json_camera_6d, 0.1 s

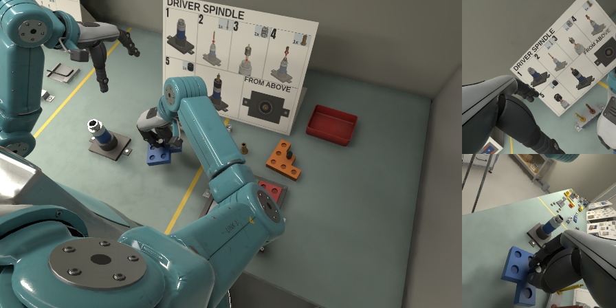R -180 -31 765, 8 50 86, -96 -21 21, 7, tips 15 35 124, 24 58 126, 6 56 124. L -249 -191 657, 8 50 86, -41 80 -43, 96, tips 15 12 123, 21 -106 124, 4 -106 125. Base. Camera 1565, -8 -50 -86
{"right": {"position": [-0.180, -0.031, 0.765], "rotation": [-0.286, 0.838, -0.465, -0.955, -0.211, 0.209], "gripper": 0.007, "thumb": [0.015, 0.035, 0.124], "index": [0.024, 0.058, 0.126], "middle": [0.006, 0.056, 0.124]}, "left": {"position": [-0.249, -0.191, 0.657], "rotation": [0.909, 0.320, -0.268, -0.410, 0.804, -0.431], "gripper": 0.096, "thumb": [0.015, 0.012, 0.123], "index": [0.021, -0.106, 0.124], "middle": [0.004, -0.106, 0.125]}, "base": [0.000, 0.000, 0.000]}

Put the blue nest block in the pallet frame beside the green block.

{"right": {"position": [-0.181, -0.038, 0.753], "rotation": [-0.287, 0.836, -0.467, -0.955, -0.211, 0.208], "gripper": 0.000, "thumb": [0.017, 0.050, 0.119], "index": [0.022, 0.049, 0.123], "middle": [0.005, 0.051, 0.122]}, "left": {"position": [-0.249, -0.191, 0.657], "rotation": [0.909, 0.320, -0.268, -0.410, 0.804, -0.431], "gripper": 0.096, "thumb": [0.015, 0.012, 0.123], "index": [0.021, -0.106, 0.124], "middle": [0.004, -0.106, 0.125]}, "base": [0.000, 0.000, 0.000]}
